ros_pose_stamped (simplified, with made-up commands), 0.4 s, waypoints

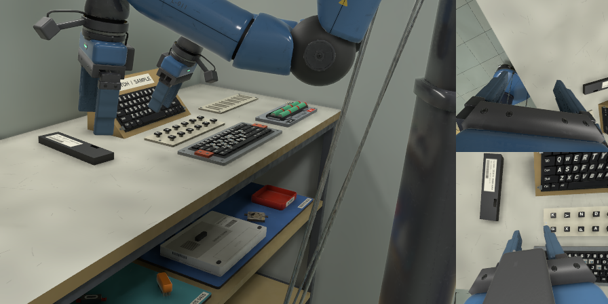R 444 -321 116, 40 -14 -91, -36 -93 -2, 48. L 501 131 206, 12 -4 -99, 43 -90 9, 94. Base. Camera 319 963 443, -3 -95 -32, -100 1 7
right_pose: {position: {x: 0.4439, y: -0.3208, z: 0.1163}, orientation: {x: 0.960, y: -0.182, z: 0.212, w: 0.030}}
right_gripper: {position: 0.0476}
left_pose: {position: {x: 0.5015, y: 0.1315, z: 0.2055}, orientation: {x: 0.973, y: 0.224, z: 0.053, w: 0.032}}
left_gripper: {position: 0.0940}
base: {forward: 0.0000, left: 0.0000, turn_left: 0.000}

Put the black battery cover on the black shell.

right_pose: {position: {x: 0.5900, y: -0.2878, z: 0.0938}, orientation: {x: 0.950, y: -0.277, z: 0.140, w: 0.035}}
right_gripper: {position: 0.0689}
left_pose: {position: {x: 0.5024, y: 0.1319, z: 0.2049}, orientation: {x: 0.973, y: 0.224, z: 0.053, w: 0.032}}
base: {forward: 0.0000, left: 0.0002, turn_left: 0.000}
